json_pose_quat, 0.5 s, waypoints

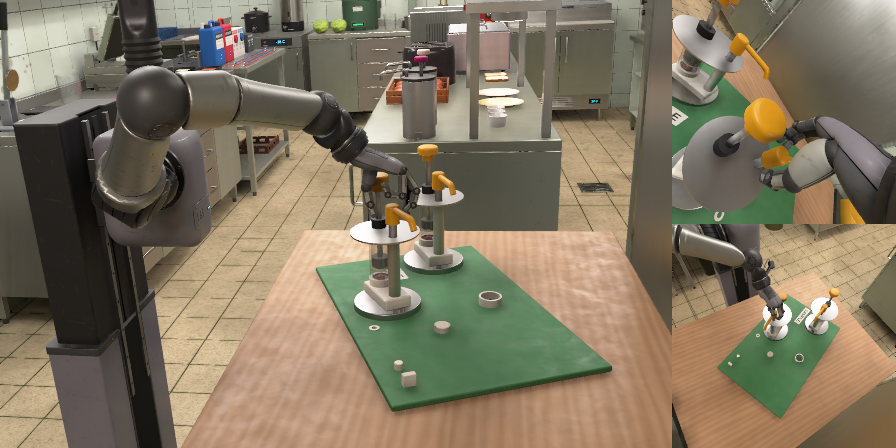R 478 -69 201, 9 -1 -100, 97 22 8, 40, tips 13 13 105, 20 65 105, 5 66 106, -8 34 54. Base. Camera 598 -1201 583, -17 93 -34, 98 17 -5
{"arm": {"position": [0.478, -0.069, 0.201], "rotation": [0.037, 0.625, 0.779, 0.022], "gripper": 0.040, "thumb": [0.013, 0.013, 0.105], "index": [0.020, 0.065, 0.105], "middle": [0.005, 0.066, 0.106], "ring": [-0.008, 0.034, 0.054]}, "base": [0.000, 0.000, 0.000]}

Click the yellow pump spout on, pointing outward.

{"arm": {"position": [0.463, -0.081, 0.249], "rotation": [-0.007, 0.694, 0.717, 0.058], "gripper": 0.049, "thumb": [0.013, 0.008, 0.105], "index": [0.020, 0.070, 0.105], "middle": [0.005, 0.071, 0.106], "ring": [-0.008, 0.034, 0.055]}}
